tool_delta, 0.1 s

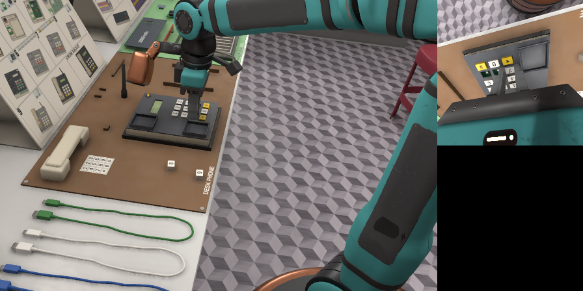R -7 597 986, 0 100 0, -13 0 -99, 19. Camera 635, 5 57 82, 100 -8 0

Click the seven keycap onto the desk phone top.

R500500501500500500515
